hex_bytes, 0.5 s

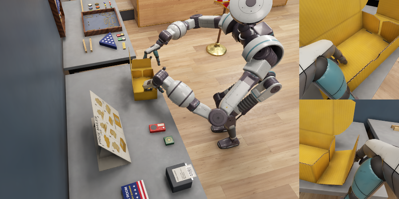R -19 1242 1592, -5 91 -42, -100 -8 -5, 85, tips 21 -14 152, 22 128 153, 8 54 93. L 0 1270 1297, 24 94 25, 95 -18 -25, 82, tips 22 14 152, 21 -121 155, 9 -55 93. Base. Camera 1303, -1 72 69, 100 2 0

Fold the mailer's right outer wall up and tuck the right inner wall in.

B088498135277178194848008008008018067F38008008008008008008008008005808008008008057F27F8800800800800800800
